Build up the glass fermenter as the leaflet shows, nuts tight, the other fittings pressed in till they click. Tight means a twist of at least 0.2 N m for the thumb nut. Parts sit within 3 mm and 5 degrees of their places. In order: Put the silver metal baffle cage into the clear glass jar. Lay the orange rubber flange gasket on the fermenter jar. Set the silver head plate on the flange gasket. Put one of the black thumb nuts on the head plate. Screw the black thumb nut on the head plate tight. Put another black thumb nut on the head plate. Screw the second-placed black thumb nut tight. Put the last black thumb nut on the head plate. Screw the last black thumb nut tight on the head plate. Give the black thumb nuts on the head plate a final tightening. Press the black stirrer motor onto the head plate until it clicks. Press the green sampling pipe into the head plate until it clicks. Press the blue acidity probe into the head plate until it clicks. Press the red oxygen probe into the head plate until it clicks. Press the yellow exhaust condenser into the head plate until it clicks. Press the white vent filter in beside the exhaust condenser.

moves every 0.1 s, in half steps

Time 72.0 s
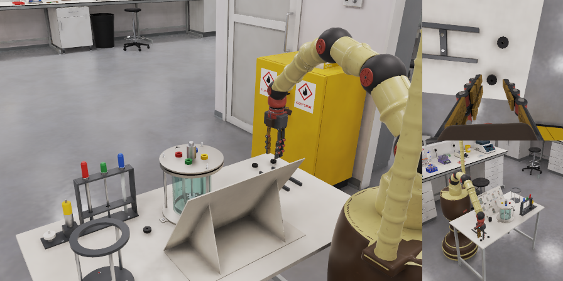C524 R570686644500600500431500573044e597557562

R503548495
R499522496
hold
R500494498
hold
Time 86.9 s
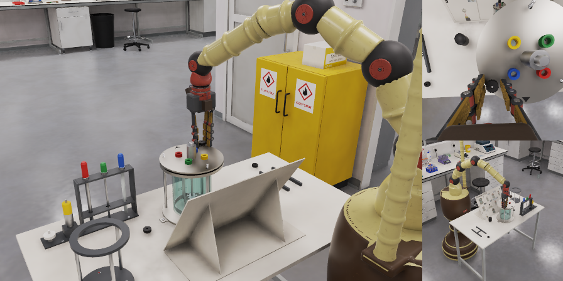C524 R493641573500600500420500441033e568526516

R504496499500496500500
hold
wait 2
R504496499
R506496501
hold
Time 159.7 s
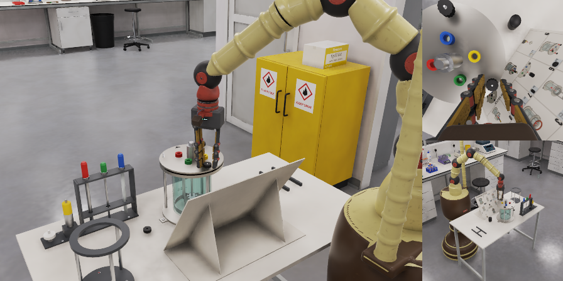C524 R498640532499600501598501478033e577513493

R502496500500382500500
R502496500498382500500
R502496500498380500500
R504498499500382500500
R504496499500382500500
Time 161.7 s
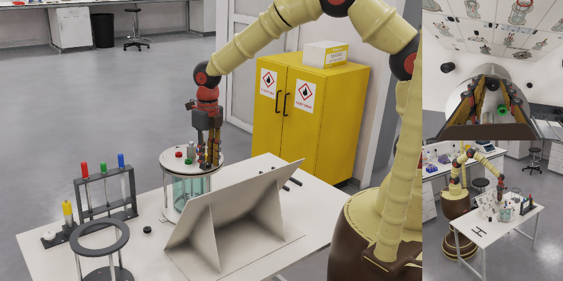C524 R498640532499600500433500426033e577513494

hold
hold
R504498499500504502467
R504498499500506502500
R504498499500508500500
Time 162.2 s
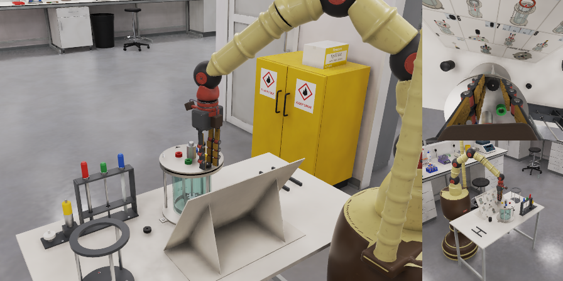C524 R498640532499600501433500426033e577513493

R502496500500514500500
R502498500500534500500
R504496499500558500500
R504496501500584500500
R504496501500598500500
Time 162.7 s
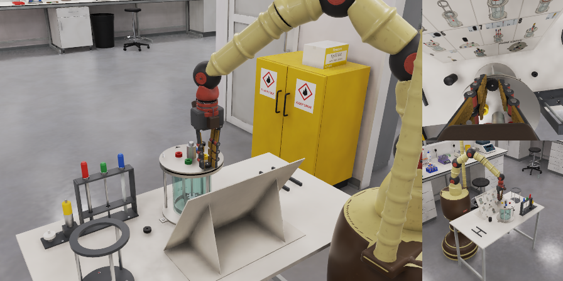C524 R498640532499600500409499459025e577513494

R506496501500582500500
R506496501502558500500
R506496501502542500500
R506496501500538500500
R506496501500538500500
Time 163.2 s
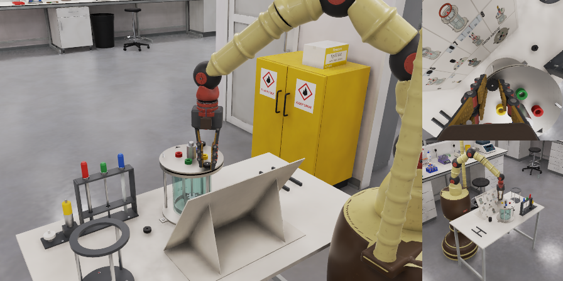C524 R498640532499600500401499512024e577513494

R506496501500544500500
R506496501500570500500
R506496501502596498500
R506496501502610498500
R506496501500614500500
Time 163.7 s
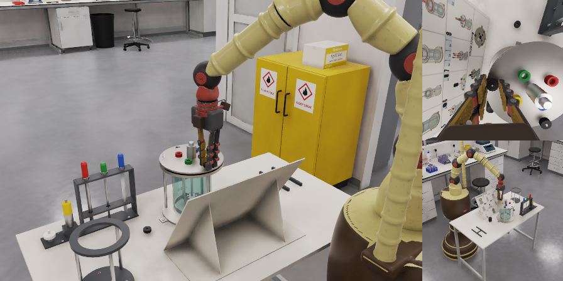C524 R497640532499600501432499573024e577513494

R506496501500616500500
R506496501500616500500
R506496501500616498500
R506496499500616498500
R506496499500614498500
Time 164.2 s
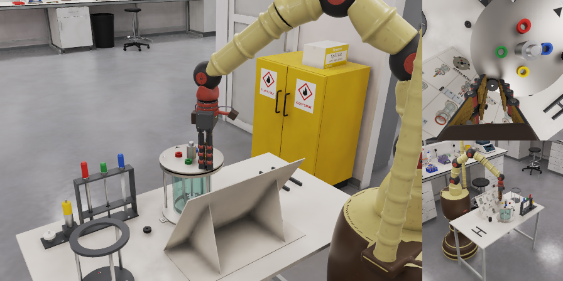C524 R498640532499600501530500595024e577513494

R506496499500614500500
R506496499500616500500
R506496499500616498500
R506496499500616498500
R506496499500614500500
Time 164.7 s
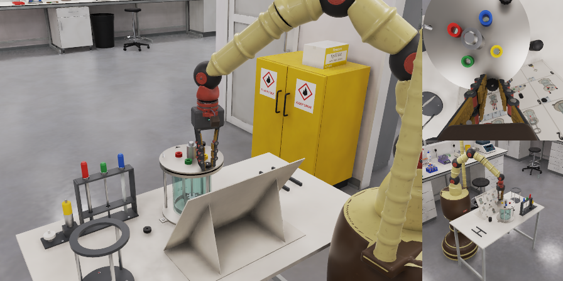C524 R498640532499600500595501532024e577513494

R504496499502614500500
R504496499502616498500
R504496499500616500500
R504496499500614500500
R504496499500614500500
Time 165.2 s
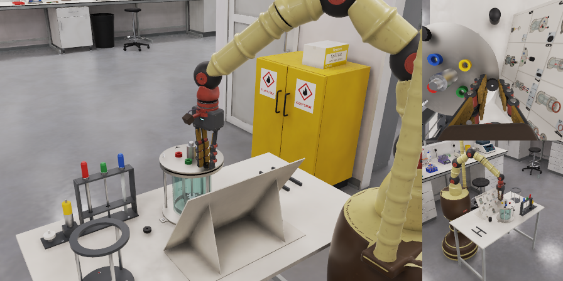C524 R498640532499600501567501426024e577513494

R504496499500614500500
R504496501500614500500
R504494501500608500500
R504494501500568500500
R504494501500526500500
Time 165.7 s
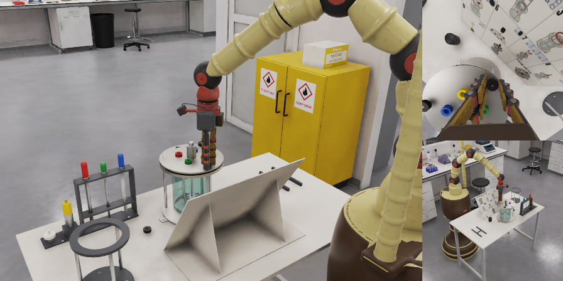C524 R498641532499600501483500401024e577513494

hold
hold
R504496499500500500500
hold
hold
hold
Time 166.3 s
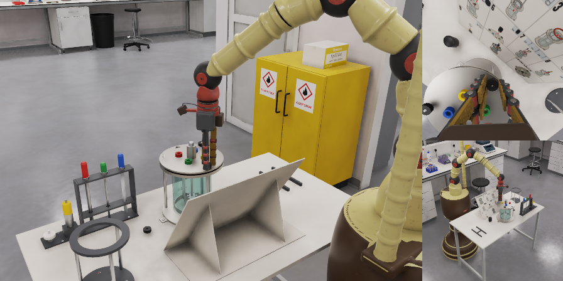C524 R498641532498600501480500402024e577513493

R504496501500496500510
R504494501500492500509
R504494501500484498500
R504496501500470500500
R502498500500434500500
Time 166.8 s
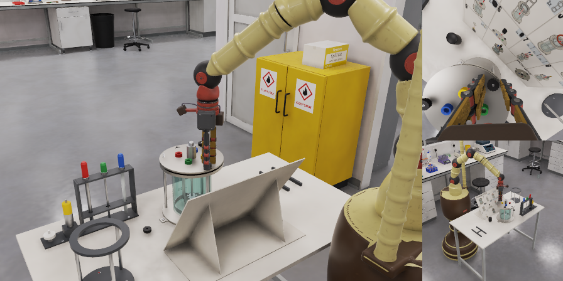C524 R498640533499600501488501401033e577513494

R502496498500402500500
R502496498500384500500
R504496499500382500500
R504496499498382500500
R504496499498382500500
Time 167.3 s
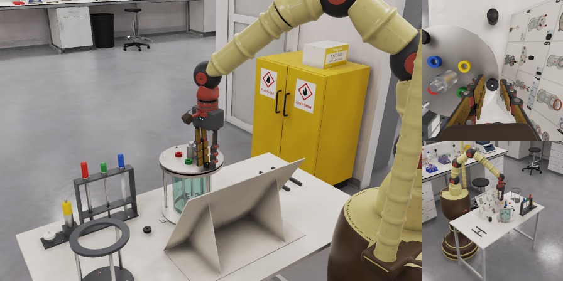C524 R498640532499600501579501439033e577513494

R504498499500380500500
R504496499500380500500
R502496500500382500500
R502496500500382500500
R504498499500382500500
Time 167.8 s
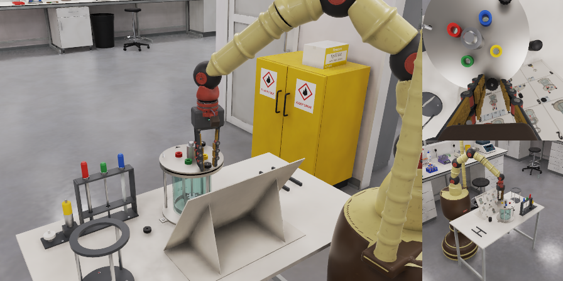C524 R498640532499600501595501532033e577513493

R504496499498382500500
R504496499498382500500
R502496500500382500500
R502496500500382500500
R502496500500380500500
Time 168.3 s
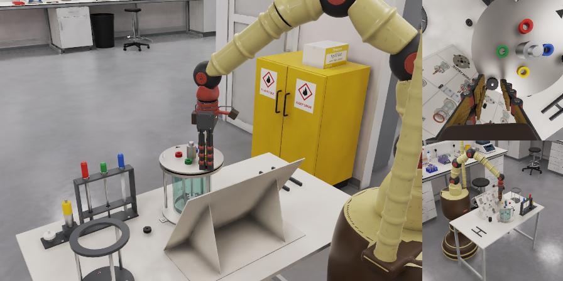C524 R498640532499600501506499600033e577513494

R504496499500380500500
R504496499500382500500
R504496499498382500500
R502498500498382500500
R502498500500382502500
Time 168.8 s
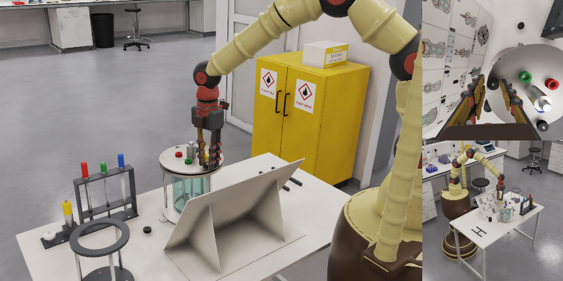C524 R498640532500600500414499552033e577513494

R502496500500382502500
R504494499500382500500
R504496499500382500500
R504498499500380500500
R504496499498388500500
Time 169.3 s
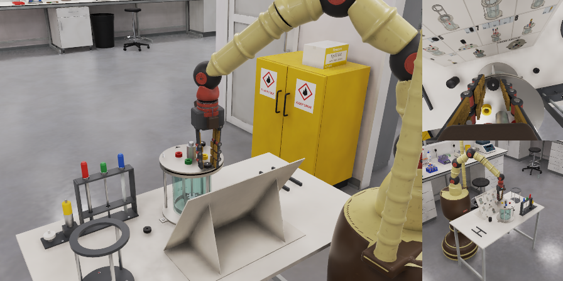C524 R498640532499600501414500448033e577513494

R502496500498430500500
R502496500500474500500
hold
hold
R504496499500502502467
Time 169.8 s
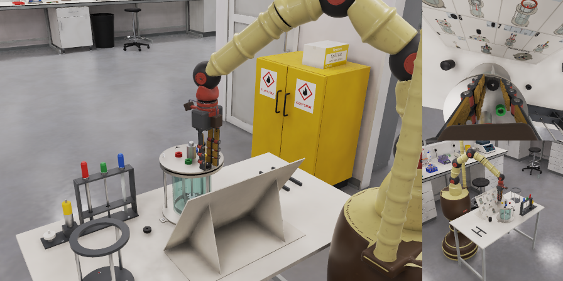C524 R498640532499600501435500424034e577513494

R504498499500506502500
R504498499500508500500
R502498500500514500500
R502496500500534500500
R504496501500558500500
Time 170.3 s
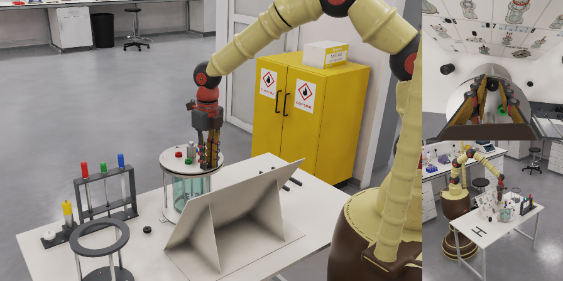C524 R498641532499600501425500434025e577513494

R504496501500586500500
R505496503502600500500
R505496503502582500500
R505496503502556500500
R505496503500542500500
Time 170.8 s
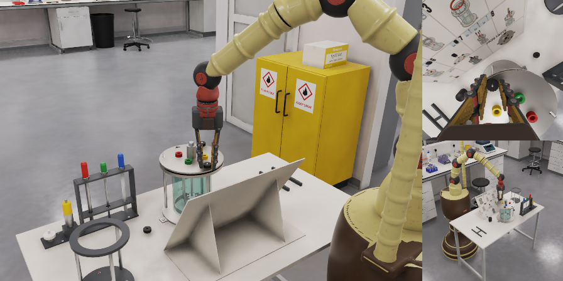C524 R498641532499600500400499494024e577513494

R507496503500540500500
R507496503502538500500
R507496503502544500500
R507496503502570500500
R507496503502598498500
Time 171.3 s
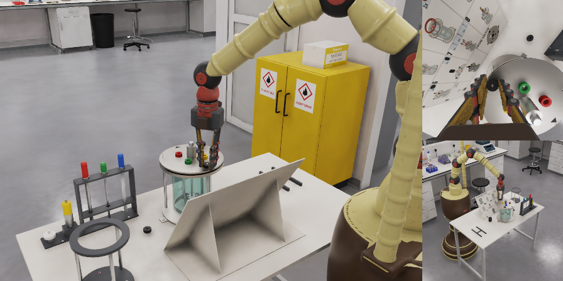C524 R497641532498600500409498541024e577513494

R506496501502612498500
R506496501500614498500
R506496501500614500500
R506496501500616500500
R506496501502616498500
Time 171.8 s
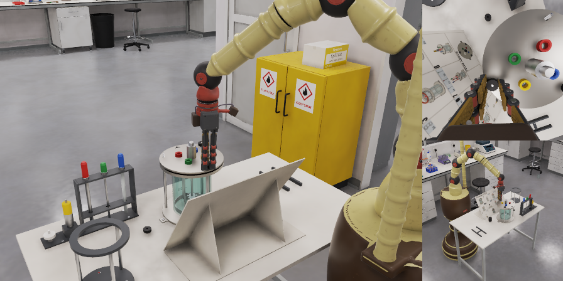C524 R497641532498600500488499599024e577513494

R506496501502616498500
R506496499500616500500
R506496499500616500500
R506496499500616500500
R506496499500616500500
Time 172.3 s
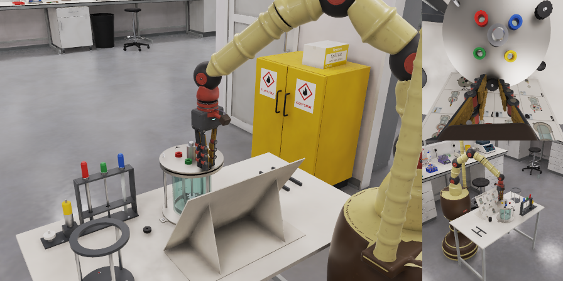C524 R498641532498600501580501560024e577513494

R506496499500616500500
R506496499500614498500
R506496499500614498500
R504496499500616500500
R504496499500616500500
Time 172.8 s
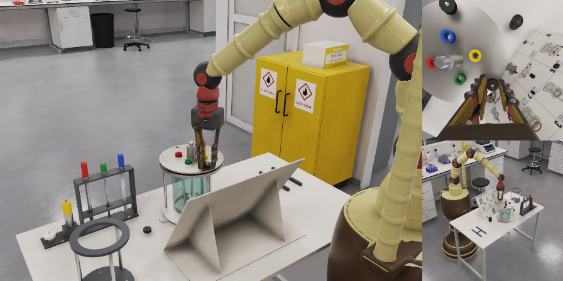C524 R498641532499600500592501461024e577513494

R504496499500616500500
R504496499500616500500
R504494499500614498500
R504494499500614498500
R504494501502608500500
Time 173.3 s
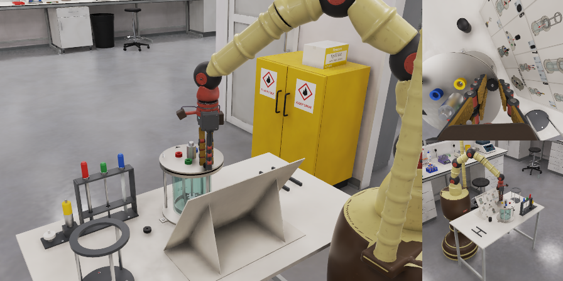C524 R498641532499600500511500401024e577513494

R504494501502568500500
R504494501500526500500
hold
hold
R504496499500500500500
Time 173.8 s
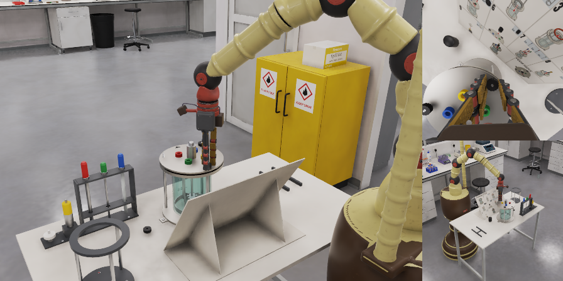C524 R498641532499600500480500402024e577513494

hold
hold
hold
R504496499500500500500
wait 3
R504496499500498500510
R504496499500496500509
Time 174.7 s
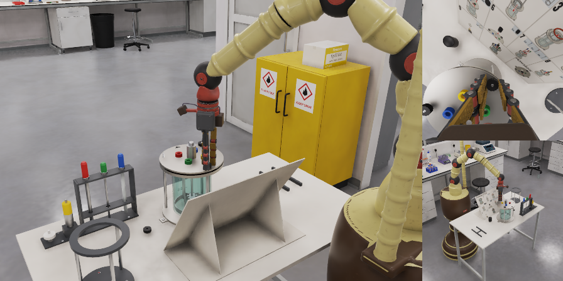C524 R498641532498600500480500402024e577513494

R504494501502492500500
R504494501502484500500
R504494501500470500500
R504496499500438500500
R502498500500408500500
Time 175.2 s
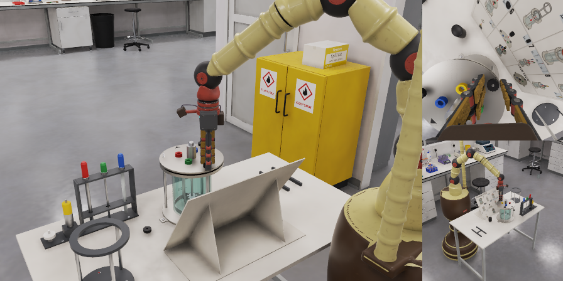C524 R498640533499600501515501401033e577513494

R502498498500392500500
R502496498500388500500
R504496499500388500500
R504496499500388500500
R504496499500388500500
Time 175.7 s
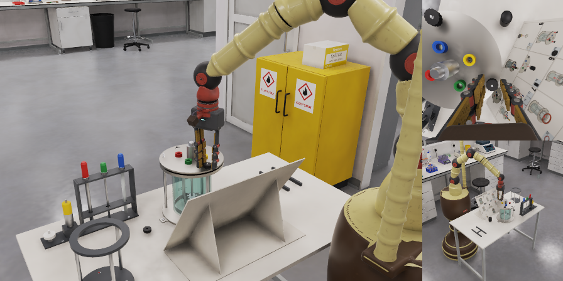C524 R498641532499600501592501461033e577513494

R502496500498388500500
R502496500498390500500
R502496502500390500500
R504496499500388500500
R504496499500388500500
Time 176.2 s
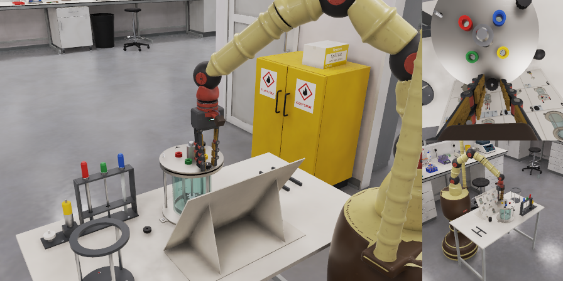C524 R498640532499600501581500558033e577513494

R504496499500388500500
R504498499500388500500
R504498499500388500500
R502496500498388500500
R502496500498388500500
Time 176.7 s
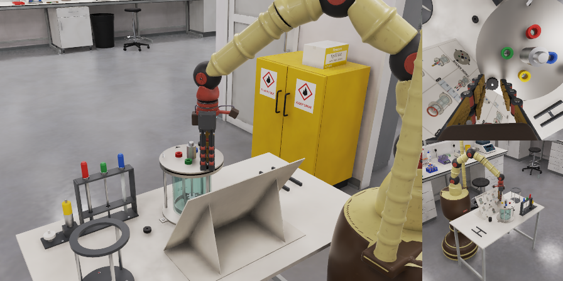C524 R498640532499600500493500600033e577513494

R502496500500390500500
R504496499500390502500
R504496497500396502500
R504496499500432500500
hold
